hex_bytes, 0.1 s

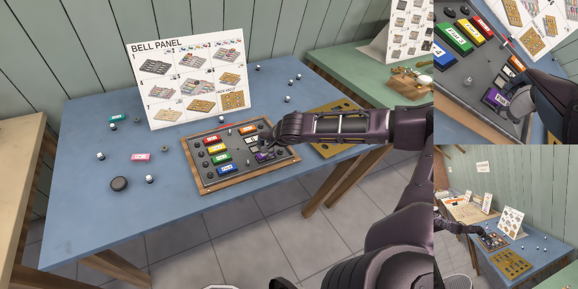R 161 533 423, 10 99 -8, -33 11 94, 19, tips 12 22 104, 19 54 105, 5 54 105, -9 36 47, -18 35 43. Base. Camera 561, 0 76 65, 100 0 0

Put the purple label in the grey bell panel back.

7F97F581A75A869803F0D800800800800800800800800800800800800800800800800800800
